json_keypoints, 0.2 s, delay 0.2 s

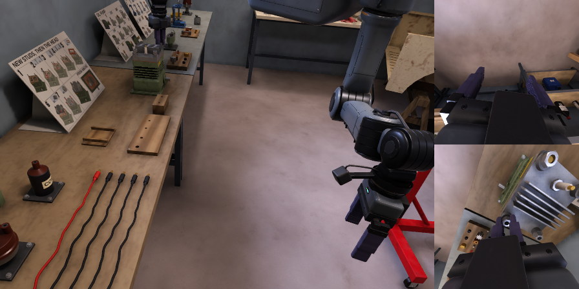R -52 -739 215, 0 0 -100, 99 -14 0, 16. L 361 441 192, 13 -4 -99, 87 48 9, 94. Base. Camera 881 488 673, -63 -54 -57, -69 72 8
{"right": {"points": [-51.2, -739.0, 334.6, -69.5, -736.1, 214.7, -33.6, -741.2, 214.6]}, "left": {"points": [345.7, 445.3, 311.1, 410.5, 468.0, 197.4, 311.0, 413.4, 187.0]}, "base": [0.0, 0.0, 0.000]}

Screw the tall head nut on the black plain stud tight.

{"right": {"points": [-50.9, -738.1, 334.6, -56.0, -729.0, 214.7, -46.0, -746.6, 214.6]}, "left": {"points": [346.2, 445.5, 311.3, 410.9, 468.2, 197.6, 311.4, 413.6, 187.1]}, "base": [0.0, -0.1, 0.000]}
